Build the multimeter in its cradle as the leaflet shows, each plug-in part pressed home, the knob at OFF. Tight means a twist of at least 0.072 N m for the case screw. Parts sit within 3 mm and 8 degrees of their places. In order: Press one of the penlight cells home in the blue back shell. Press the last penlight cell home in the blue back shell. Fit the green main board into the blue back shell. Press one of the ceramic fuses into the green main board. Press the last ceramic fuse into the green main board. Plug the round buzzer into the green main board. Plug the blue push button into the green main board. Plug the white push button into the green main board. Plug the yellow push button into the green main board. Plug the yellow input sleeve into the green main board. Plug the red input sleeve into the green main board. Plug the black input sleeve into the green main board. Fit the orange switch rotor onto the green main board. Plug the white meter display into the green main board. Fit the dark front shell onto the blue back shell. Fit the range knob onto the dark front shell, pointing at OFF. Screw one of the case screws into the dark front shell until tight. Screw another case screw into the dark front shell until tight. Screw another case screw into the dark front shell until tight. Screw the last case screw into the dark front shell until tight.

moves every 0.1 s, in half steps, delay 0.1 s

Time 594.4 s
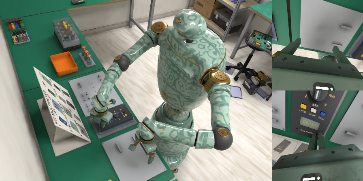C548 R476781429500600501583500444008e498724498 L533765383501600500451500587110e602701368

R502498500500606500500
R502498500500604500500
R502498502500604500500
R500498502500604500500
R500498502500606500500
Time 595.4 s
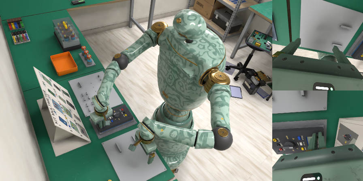C548 R476781429500600500416500445008e496721498 L532765383501600500451500587110e602701368

R500498500500606500500
R500498500500604500500
R500498500498604500500
R500498502498606500500
R500498502500606500500e496490502
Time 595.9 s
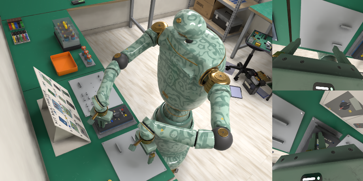C548 R476781429500600500408500540008e496721498 L533765383501600500451500587110e602701368

R502498500500606500500
R502498500500604500500
R502498500500604500500
R500498500500606500500
R500498500500606500500
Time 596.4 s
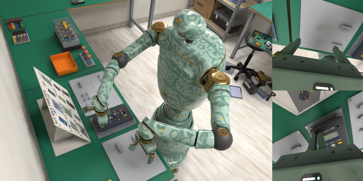C548 R476781429500600500483500599008e495719498 L532765383501600500451500587110e602701368

R500498500500604500500
R500498502500604500500e496488502
R500498502498604500500
R500498502500592500500
R502498500500574500500
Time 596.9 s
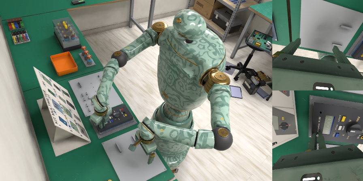C548 R476781429501600500572500570008e495717498 L533765382501600500451500587110e602701368

R502498500500544502500
hold
R500498502500502500500
hold
hold
R502498502500484500511
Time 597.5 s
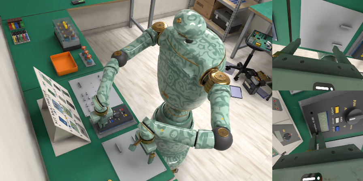C548 R476781429500600500588500548008e495716498 L533765383501600500451500587110e602701368

R502498502500464500500
R502498500500438500500e502498498
R500498500500416500500
R500498500500406500500
R502500502500404500500
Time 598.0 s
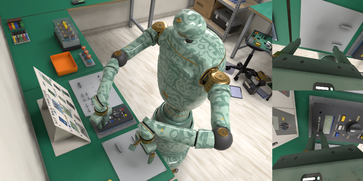C548 R476781429500600500559500580019e495716498 L533765383501600500451500587110e602701368

R502498500500404500500
R500498500500404502500
R500500500500404502500
R500500502500404500500
R502498502502404500500
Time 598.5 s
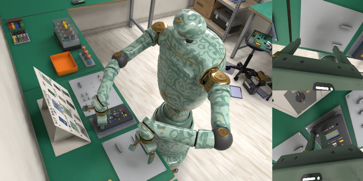C548 R476781429500600500473500596019e495719498 L533765383501600500451500587110e602701368

R502498500502404500500e502498498
R502500500500404500500
R500500500500406500500
R500498502500416500500
R500498500500434500481
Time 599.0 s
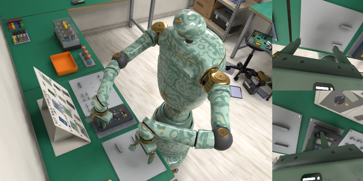C548 R476781429500600500408500539019e496720498 L532765383501600500451500587110e602701368

R500500500500476500500
R502500500500522500500
R502500500500560500500
R502500500500584500500
R502500500500594500500
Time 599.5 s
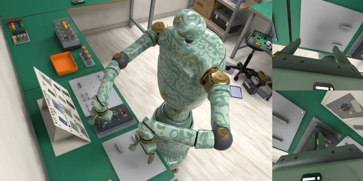C548 R476781429500600500406500533008e496720498 L532765383501600500451500587110e602701368

R500500500500596500500e498488502
R500500502500596500500
R500500502500596500500
R500500502500596500500
R500500502500596500500
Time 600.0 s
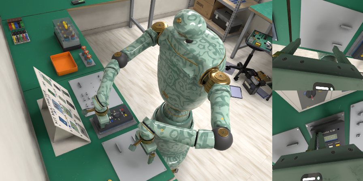C548 R476781429500600500467500594008e495718498 L533765383501600500451500587110e602701368

R500500502500596500500
R500500502500596500500
R500500502500596500500
R502500500500590500500
R502500500500566500500
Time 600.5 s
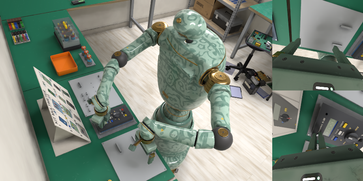C548 R476781429500600500554500584008e495717498 L533765383501600500451500587110e602701368

R502500500500538500500
R502498500500526500500
R500498500500492500500
hold
hold
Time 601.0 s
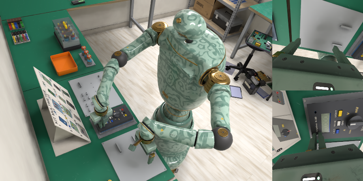C548 R476781429500600500577500564008e495717498 L532765383501600500451500587110e602701368

hold
hold
R500498502500486500512
R502498502500468502500
R502500502500446502500
R502500500500426500500
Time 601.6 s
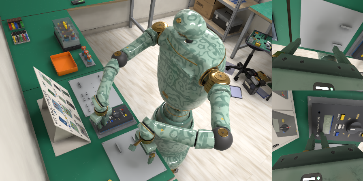C548 R476781429500600500567500574020e495717498 L533765383501600500451500587110e602701368

R500500500500416500500
R500498500500416500500
R502498502500426500500
R502498502500442500481
R500500500500482500500
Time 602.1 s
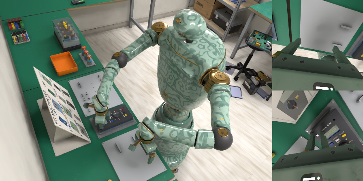C548 R476781429500600500502500600020e495719499 L533765383501600500451500587110e602701368

R500500500500526500500
R500500502500566500500
R500500502500592500500e498488500
R500500502500604500500
R500500502500604500500
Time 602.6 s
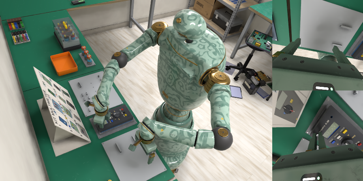C548 R476781429500600500532500595008e495718498 L533765383501600500451500587110e602701368

R502500502500592500500
R502500500500574500500e496480498
R502500500500544500500
hold
hold
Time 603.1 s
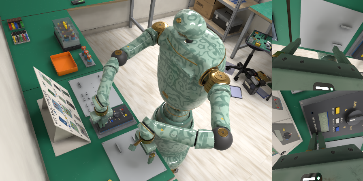C548 R476781429500600500587500548007e495714498 L533765383501600500451500587110e602701368

hold
R502500502500500500512
hold
hold
R500498500
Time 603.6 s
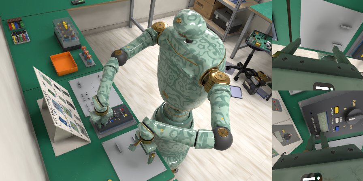C548 R476781429500600500588500547019e494715498 L533765383501600500451500587110e602701368

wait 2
R500484504500496500500e491484505
R499470510500490500500e484474514
R497462532500472500500e466474539
R496462556500450500500
R492474578500430500500
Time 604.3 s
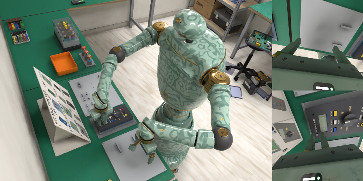C548 R476776432500600500583500556019e490710502 L533765382501600500451500587110e602701368

R490488589500418498500
R492496594502412498500
R494498594502410498500
R492500596502412500500
R492500596502412500500
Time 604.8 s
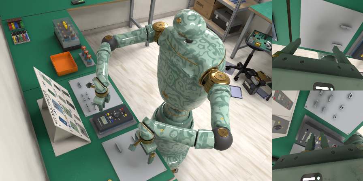C548 R474772455500600500522500597019e478711527 L533765383501600500451500587110e602701368

R492502596502410498500
R492500596502410498500
R490500595502412500500
R490500595502412500500
R490500595502410500500
